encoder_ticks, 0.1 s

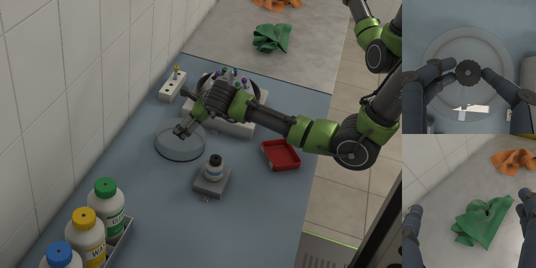R joints 58 -3 113 56 -70 57, 453 -606 257, 60 -60 -54, -72 -69 -4, 126, tips 0 -75 146, 12 74 147, -12 74 147. L joints -10 4 86 40 -60 79, 596 79 68, 50 1 -87, 2 -100 0, 34, tips 0 26 145, 12 -25 146, -12 -25 146. Torso joints 727. Base. Camera 295 1102 973, 18 -74 -65, -94 -32 11
2710,2014,3334,2682,1249,2697,126,0,-75,146,12,74,147,-12,74,147,1931,2096,3027,2501,1366,2949,34,0,26,145,12,-25,146,-12,-25,146,727,0,0,2048

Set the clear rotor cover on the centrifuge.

2710,2014,3334,2682,1249,2697,126,0,-75,146,12,74,147,-12,74,147,1931,2096,3027,2501,1366,2949,30,0,25,146,12,-22,146,-12,-23,147,727,0,0,2048
